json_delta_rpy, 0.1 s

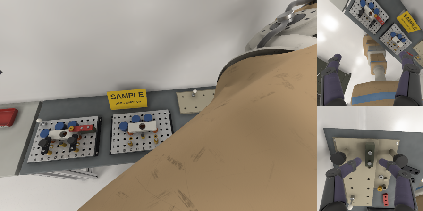R -4 -659 89, 0 0 -100, -74 68 0, 38, tips 0 -28 146, 0 27 146. L 402 77 527, 0 0 -100, 0 -100 0, 126, tips 0 75 146, 0 -74 147. Base. Head -49 60. Camera 57 -54 723, 33 -37 -87, -75 -66 0

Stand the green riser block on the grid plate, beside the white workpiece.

{"right": {"position": {"x": 0.6, "y": 0.6, "z": -8.1}}}
